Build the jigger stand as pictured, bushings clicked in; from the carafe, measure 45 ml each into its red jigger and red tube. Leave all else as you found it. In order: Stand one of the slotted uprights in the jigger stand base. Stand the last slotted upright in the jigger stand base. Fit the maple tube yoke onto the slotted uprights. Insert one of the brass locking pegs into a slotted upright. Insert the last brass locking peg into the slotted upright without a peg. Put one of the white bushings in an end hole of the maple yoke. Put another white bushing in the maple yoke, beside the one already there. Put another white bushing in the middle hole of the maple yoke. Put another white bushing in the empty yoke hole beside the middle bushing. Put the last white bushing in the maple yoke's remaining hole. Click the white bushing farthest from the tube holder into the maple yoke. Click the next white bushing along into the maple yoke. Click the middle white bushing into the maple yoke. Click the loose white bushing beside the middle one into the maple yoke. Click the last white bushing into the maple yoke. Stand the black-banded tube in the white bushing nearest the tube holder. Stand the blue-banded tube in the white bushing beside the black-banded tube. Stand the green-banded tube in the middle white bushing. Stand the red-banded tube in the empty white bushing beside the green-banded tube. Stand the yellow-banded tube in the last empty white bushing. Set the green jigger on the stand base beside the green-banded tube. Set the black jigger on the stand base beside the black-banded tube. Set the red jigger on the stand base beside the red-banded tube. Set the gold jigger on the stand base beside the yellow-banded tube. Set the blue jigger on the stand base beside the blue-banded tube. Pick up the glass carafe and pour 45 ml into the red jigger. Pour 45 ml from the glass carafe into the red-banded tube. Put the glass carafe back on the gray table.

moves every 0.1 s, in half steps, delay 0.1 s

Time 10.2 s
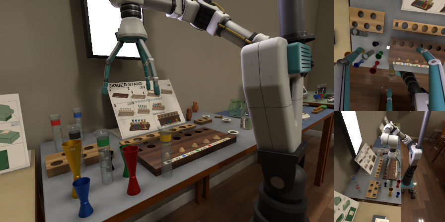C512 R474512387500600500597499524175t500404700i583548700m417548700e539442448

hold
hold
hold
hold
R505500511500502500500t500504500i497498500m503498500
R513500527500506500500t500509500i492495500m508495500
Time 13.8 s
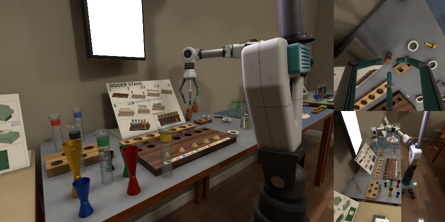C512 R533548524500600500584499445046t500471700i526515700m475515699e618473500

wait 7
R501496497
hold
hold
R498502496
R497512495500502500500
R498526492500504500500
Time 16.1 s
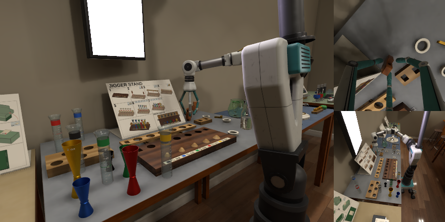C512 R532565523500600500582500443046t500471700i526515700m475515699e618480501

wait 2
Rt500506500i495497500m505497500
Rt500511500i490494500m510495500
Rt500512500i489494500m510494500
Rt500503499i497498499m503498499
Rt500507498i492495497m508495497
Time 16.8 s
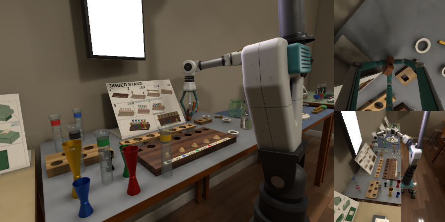C512 R532565523500600499582500443025t500481700i516510700m484510699e618480501

Rt500511496i488492495m513492495
R499492498t500513496i486491495m514492495
R501482497t500513496i490492497m509492497
R499462498t500514496i495492498m504491498
R501438497t500513496i497491498m502491498e503476496
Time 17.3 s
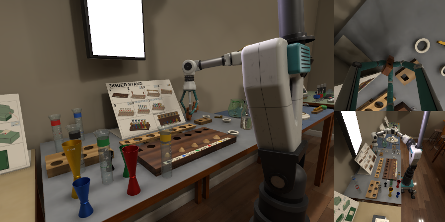C512 R532563523500600499582500443014t500482699i508508697m492508697e618479501

R498420492500498500500t500512497i493492497m507492497
R495412480500496500500
R489420459500490500500
R483438431500482500500
R475464399500474500500
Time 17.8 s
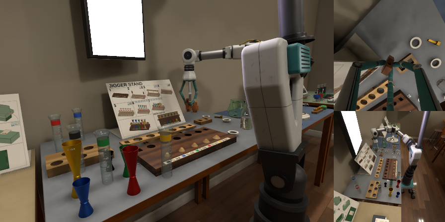C512 R531546518500600500585500448013t500482699i506508697m494508697e618473500

R468484371500466500500e483482497
R464500353498462501500
R460506344498458501500
R459510342498458501500
R459510342499458503500e439488498
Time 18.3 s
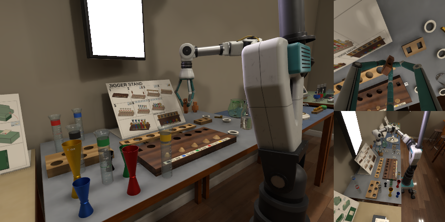C512 R523546487499600500597501474013t500482699i506508697m494508697e611469499

R458510345499460503500e431484495
R453508348499458503500e419482492
R443510352498458501500e402488489
R432510360498458501500e384490479
R419510366496460502500e373494469
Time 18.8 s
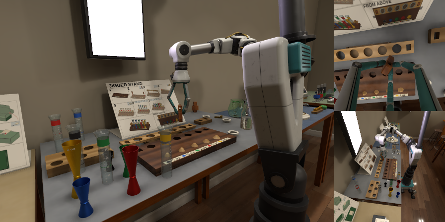C512 R511549455499600499600501506013t500482699i506508697m494508697e590464496

R406508372499460503500
R400510372499458503500
R399510375500458504500
R399510375497458504500
R400508377498460505500e380514428
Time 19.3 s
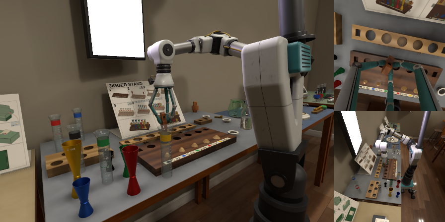C512 R490551427498600498593502536013t500482699i506508697m494508697e559465484

R405510383500462504500
R416512396500466504500
R435512418499472503500
R455514442499482503500
R476512467499490503500
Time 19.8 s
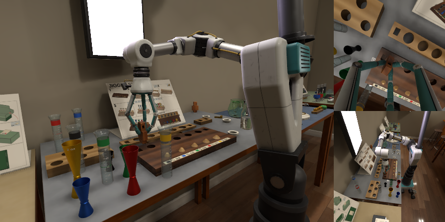C512 R473554407498600497582504558013t500482699i506508697m494508697e539468469

R490508483
R497504495
hold
hold
R501500497
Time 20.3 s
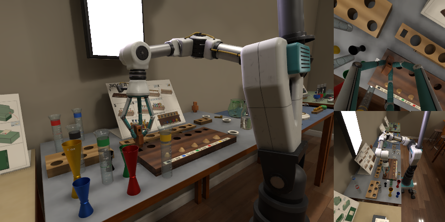C512 R471556405497600497581505559013t500482699i506508697m494508697e537469468

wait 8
R501500497
R501502497
R500506496499498503500
R500508496
R500510496499500503500
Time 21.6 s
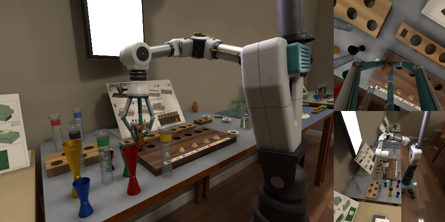C512 R471557405496600496580505559013t500482699i506508697m494508697e537470469

R500510496
R498512496
R499512498
R499512498
R501510497
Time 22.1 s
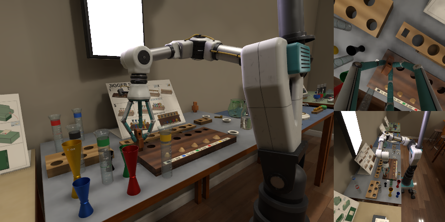C512 R471560404495600496580506559013t500482699i506508697m494508697e537472469

R501512497
R501512497
R499510498
R501508497
hold
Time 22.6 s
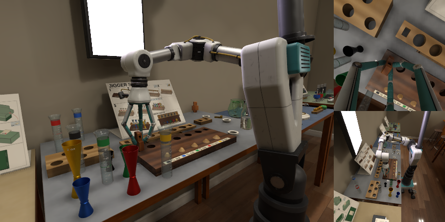C512 R471562405495600496580506559013t500482699i506508697m494508697e537473469

R501502497
hold
hold
Rt500506498i497496498m503496498
Rt500499500i500500501m500500501
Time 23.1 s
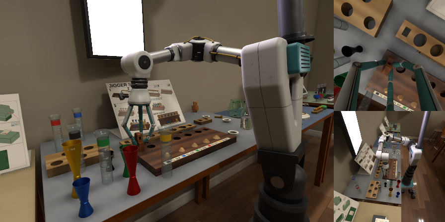C512 R471563405495600496580506559013t500482699i506508697m494508697e537473469

Ri501500500m499500500
Rt500499500i502501500m498501500
Rt500499500i503501500m498501500
Rt500498500i503501500m497501500
Rt500492500i512504501m489504501
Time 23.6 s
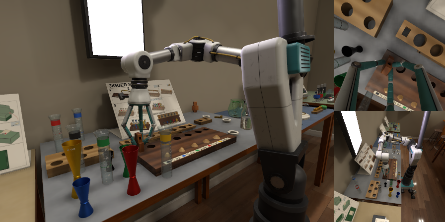C512 R471563405495600496580506559019t500479699i509510697m491510697e537473469

Rt500491500i514505502m485505502
Rt500494500i513504502m487504502
hold
Ri503501500m497501500
hold
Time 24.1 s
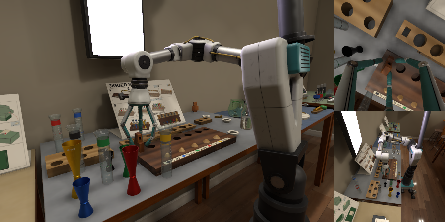C512 R471563405495600496580506559045t500470699i525515699m475515699e537473469

R500494496i501500500m499500500
R500484496
R498464496
R499442498
R500422500
R504406503e518452500
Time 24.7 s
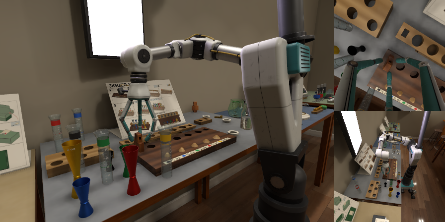C512 R471554405495600496580507559046t500470699i525515699m475515699e538469469

R510406513500506500500
R523418531500512500500
R541444558502522499500
R558468585502532499500
R571486608502540499500
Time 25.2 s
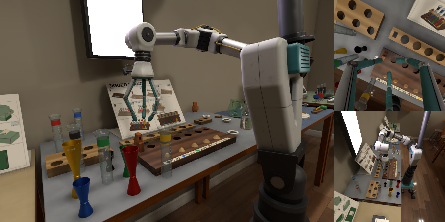C512 R477539414494600497587507549046t500470699i525515699m475515699e548460474

R580500622502544499500
R584506626502548499500e617496571
R584508626502548499500
R586506625502548499500
R584508626504548498500
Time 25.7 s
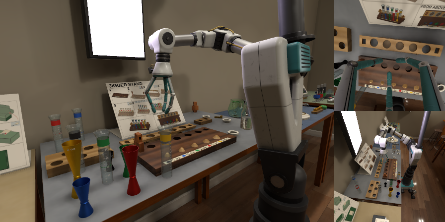C512 R495540442493600500598507516046t500470699i525515699m475515699e575460490

R585508628503548496500
R584508626503548496500e622516533
R584508626504548498500e623518526
R582508627504548498500e618522520
R580506628502546499500e612526513
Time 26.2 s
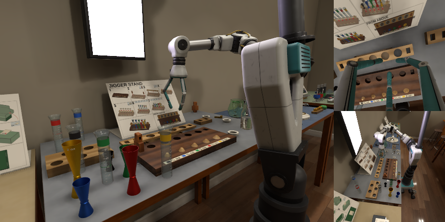C512 R513542471494600503598506480046t500470699i525515699m475515699e602464497

R576506632502546499500
R568508636503548501500
R559508638504548503500
R551508642504548503500e562526500
R546506644504548503500e546518498
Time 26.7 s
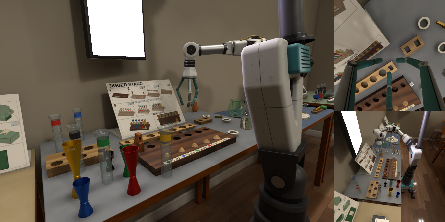C512 R528544502494600506584508447046t500470699i525515699m475515699e621470499

R540506647504548503500
R540506647504548503500
R540508647504546505500
R543508648506548504500
R543506648506548504500
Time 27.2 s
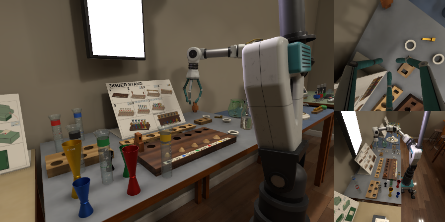C512 R537546535494599509559511420046t500470699i525515699m475515699e626474499

R540506647504548505500e480508505
R539506648504548505500e467510509
R540506647504548505500
R539504639506544504500
R535504625506540504500
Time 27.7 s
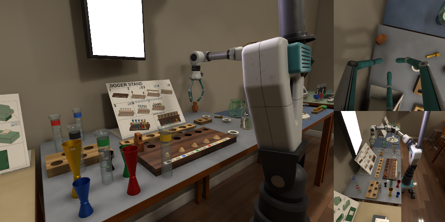C512 R546548568495599512527513404046t500470699i525515699m475515699e618477501

R527502600505532502500
R520502570504524503500
R512500541503516501500
R506498517
hold
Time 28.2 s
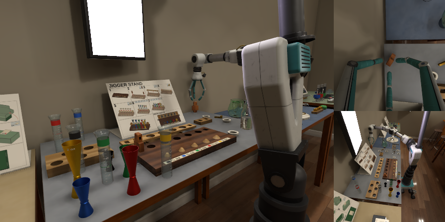C512 R551549585496599514509514401046t500470699i525515699m475515699e608480502

hold
R500496496
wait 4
R500496496
hold
R500494496
hold
hold
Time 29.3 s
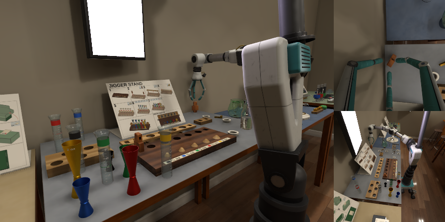C512 R551549585496599515509515402046t500470699i525515699m475515699e608480502

hold
R500502491
R499510487
R499524485
R498538486
R499552487
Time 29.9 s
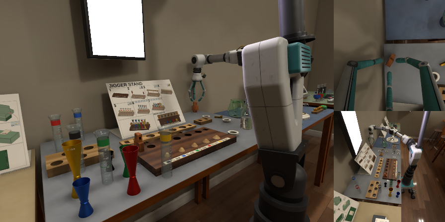C512 R550553583496599515509515402046t500470699i525515699m475515699e610481502

R500558491
R501554493
R500544496
R500528496
R500514496
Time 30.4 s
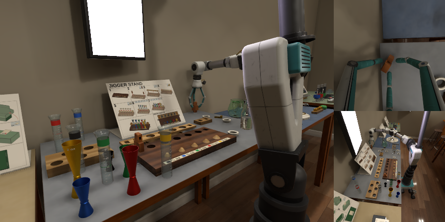C512 R550564582496599515509515402046t500470699i525515699m475515699e611486503

hold
R500498496
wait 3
Rt500505500i495497500m504498500
Rt500511500i491495500m509495500
Rt500512500i490494500m510494500
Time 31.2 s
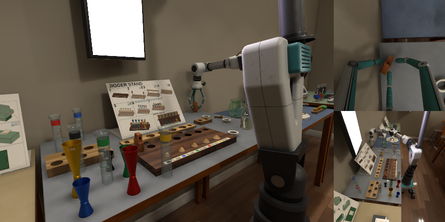C512 R550565582496599515509515402036t500476699i521512699m479512699e611486503

Rt500502500i498499500m502499500
Rt500505498i493496498m506496498
Rt500510497i488493496m511493496
Rt500513496i484490494m515491495
hold
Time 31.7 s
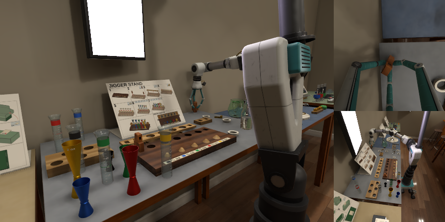C512 R550565582496599515509515402016t500482699i508508697m490508697e611486503

R499492494502498499500t500513496i492492497m508492497
R500484491500496500500i494492497m506493497
R500476476500490500500
R498468454499480498500
R497464424498466496500e546478494
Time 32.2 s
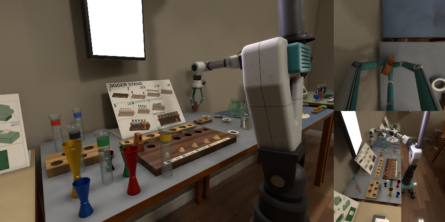C512 R550562579496599515515515402013t500482699i506508697m493508696e615484502

R496466393497450495500e563474488
R497472371497438493500
R496476356494430492500
R495478350494428492500
R493478349494426492500
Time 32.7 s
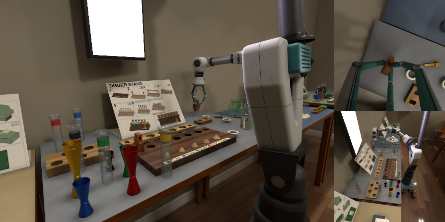C512 R549557553495599511557512419013t500482699i506508697m493508696e630479499

R492480347494426492500
R492480347494426492500
R493484349495426494500i495491497m505492498e524498491
R495488348493426494500e521498492
R495492348494424496500e517500494
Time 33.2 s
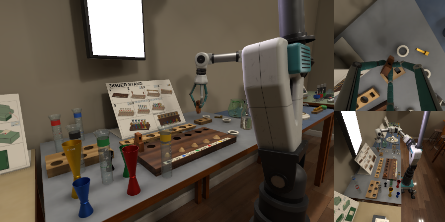C512 R548554519496600506592506461013t500482699i506508697m494508697e638479497

R495494348494424496500e512500497
R495496348493426499500e505498497
R495496348493426499500e494498501
R493498349493426499500e485498505
R493498349495426498500e473494508
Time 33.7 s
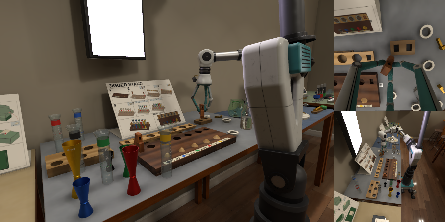C512 R546553486496600500598504517013t500482699i506508697m494508697e637478497

R493500359495430498500e465492510
R494502375496440500500e462492509
R496504402496454500500e470492507
R497508433496468500500i495490497m504491497
R498508463496482500500
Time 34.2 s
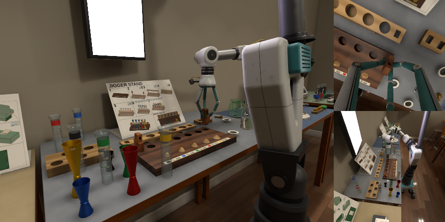C512 R545555461498600497582504556013t500482699i506508697m494508697e628474498

R499508483
R499504494498498501500
hold
hold
hold
hold
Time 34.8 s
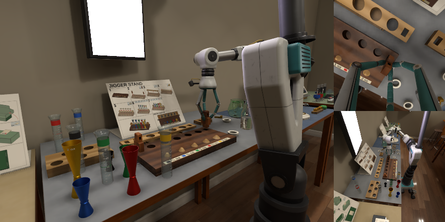C512 R545556459498600495580505559013t500482699i506508697m493508697e627475499

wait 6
R499498498
Ri496489497m504491497
hold
hold
R500500496i494493497m505493497
R501502497
R501506497498500501500
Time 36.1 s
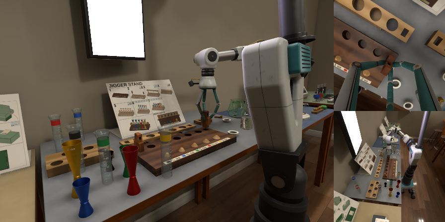C512 R545556459498600495580505559013t500482699i506508697m494508697e627475499

R499508498497500504500
R499510498495500504500
R499512498
R501512497
R499512498
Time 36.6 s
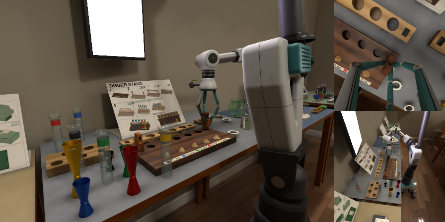C512 R545559459496600493580508559013t500482699i506508697m494508697e629478499

R501512497
R501512497
R501512497
R499512498
R499510498
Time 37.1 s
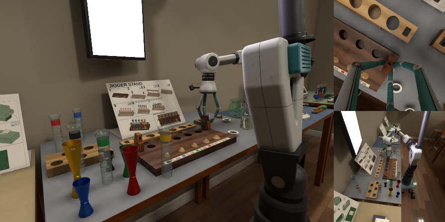C512 R545562459496600493580508559013t500482699i506508697m494508697e629479499

R499508498
R501504497
hold
Ri495491497
R499500498
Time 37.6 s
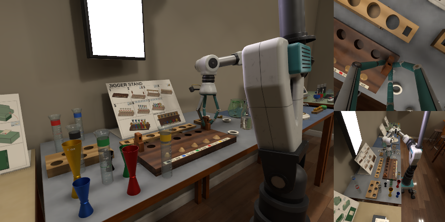C512 R545563459496600493580508559014t500481699i506508697m494508697e629480499

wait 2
Rt500506499i498496499m503496499
Rt500499500i500500501m500500501
Ri501500500m499500500
Rt500499500i502501500m498501500
Rt500499500i503501500
Rt500498500i503501500m497501500
Rt500491500i512505501m489504501
Rt500492500i513504502m487504502
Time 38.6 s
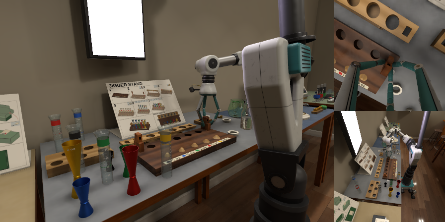C512 R545564459496600493580508559024t500476699i511511697m489510697e629480499

Rt500496500i511503502m489503502
Rt500501500i506501501
R500492496m497501501
R500480496
R500460496i501500500
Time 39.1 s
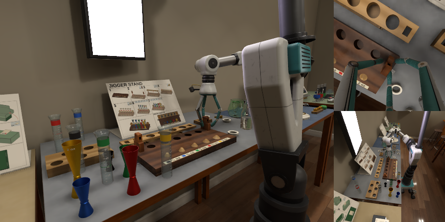C512 R545563459496600493580508559041t500473699i523514699m477514700e629479499

R501434497e514480491
R499416498e515472491
R499404498e515468489
R500416496e511474490
R501434497e510484493
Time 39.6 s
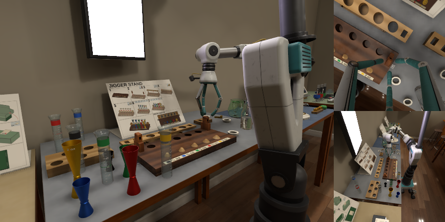C512 R545546459495600493580508559041t500473699i523514699m477514700e631473497

R500458496e506488495
hold
hold
hold
R501498497
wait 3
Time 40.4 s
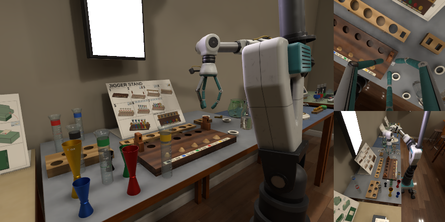C512 R545541459496600493580508559041t500473699i523514699m477514700e631471497

B498501495
B491504482
B482509465
B475513449
B471516440
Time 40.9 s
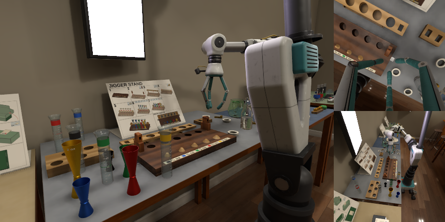C512 R557541455495600493585508551041t500473699i523514699m477514700e645471485

B470516439
B472514445
B478511458
B488506476
hold
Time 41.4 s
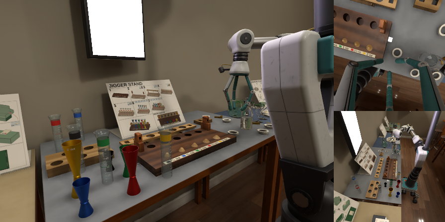C512 R576541443494600494593508536041t500473699i523514699m477514700e668471458

hold
hold
hold
hold
hold
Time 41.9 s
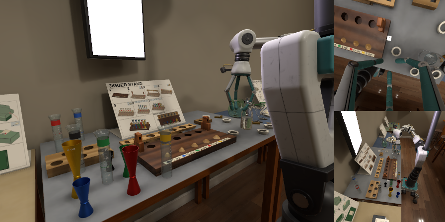C512 R577541444494600494593508536041t500473699i523514699m477514700e669471458

R486498499500506500500t500497501i503502501m497501500
R470498499502512499500t500491501i508504501m492504500
R440498501500524497500t500486500i512507500m488507500
R413498503500536497500t500484500i514508500m485508500
R385498507502550496500t500484500i515508500m485508500e385458532
